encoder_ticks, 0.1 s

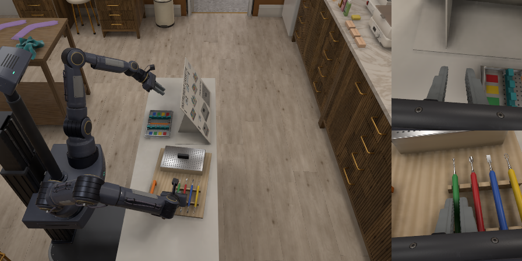R joints 6 44 0 79 31 58 73, 576 -118 32, 9 71 -70, 99 -13 0, 8. L joints 78 12 37 100 27 28 107, 461 516 107, 71 -1 -71, -1 -100 0, 25. Torso joints 430. Base. Camera 688 -910 1306, -2 68 -73, 100 1 -1
2118,2553,2043,2944,2406,2712,2874,8,2938,2181,2468,3190,2354,2371,3265,25,430,0,0,2048

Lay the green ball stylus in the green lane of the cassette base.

2103,2525,2042,2961,2405,2716,2893,0,2939,2181,2468,3190,2354,2371,3264,25,430,0,0,2048
